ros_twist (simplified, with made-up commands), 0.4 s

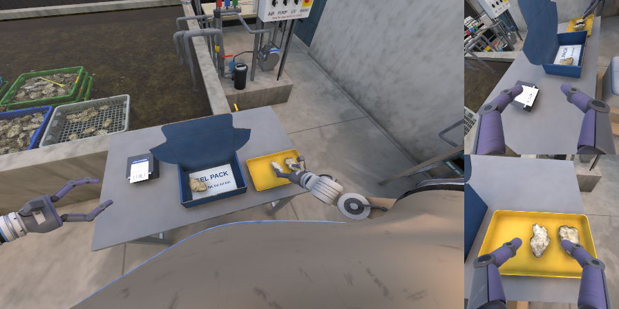R 321 -331 93, 71 1 -71, 1 -100 0, 66, tips 0 -42 146, 0 41 147. L 331 332 251, 49 -70 -53, -87 -39 -29, 64, tips 0 41 146, 0 -39 147. Base. Camera 79 -17 721, 51 -14 -85, -26 -97 0

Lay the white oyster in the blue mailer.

right_twist: {linear: {x: 0.031, y: 0.002, z: -0.061}, angular: {x: 0.00, y: 0.04, z: 0.03}}
right_gripper: {position: 0.064}
right_thumb: {thumb_x: 0.000, thumb_y: 0.002, thumb_z: 0.000}
right_index: {index_x: 0.000, index_y: -0.003, index_z: 0.000}
left_twist: {linear: {x: 0.000, y: 0.000, z: 0.000}, angular: {x: 0.00, y: 0.00, z: 0.00}}
left_gripper: {position: 0.064}
left_thumb: {thumb_x: 0.000, thumb_y: 0.000, thumb_z: 0.000}
left_index: {index_x: 0.000, index_y: 0.000, index_z: 0.000}
cmd_vel: {linear: {x: 0.000, y: 0.000}, angular: {z: 0.000}}
